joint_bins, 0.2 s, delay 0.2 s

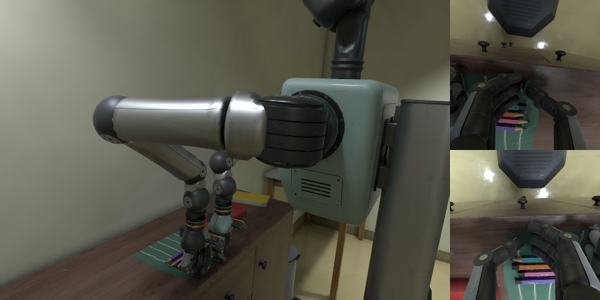R joints 83 19 -114 109 -66 -15 84, 395 -63 816, -1 1 -100, -6 100 1, 7, tips 0 -9 140, 23 14 144, 0 15 144, -23 17 144. L joints 91 16 -125 111 -56 -12 95, 397 72 815, 1 -1 -100, -6 100 -1, 9, tips 0 10 140, 23 -14 144, 0 -16 144, -23 -15 144. Torso joints 782. Base. Camera -110 682 1359, 55 -81 -21, -82 -57 5

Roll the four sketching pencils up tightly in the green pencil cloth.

128 126 128 127 128 128 128 0 128 130 128 128 126 128 128 126 128 128 126 128 128 127 129 126 128 129 128 0 128 126 128 128 131 128 128 130 128 128 131 128 128 128 128 128
